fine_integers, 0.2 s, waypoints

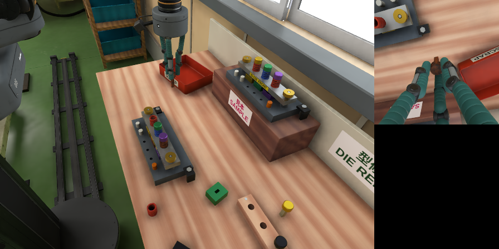R 559 67 157, -1 -1 -100, -49 87 0, 23. Base. Camera 336 -571 580, 28 65 -70, 92 -39 1
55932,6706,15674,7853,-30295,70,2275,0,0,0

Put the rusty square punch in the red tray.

59838,10832,15077,7886,-30422,19,1778,4,14,0
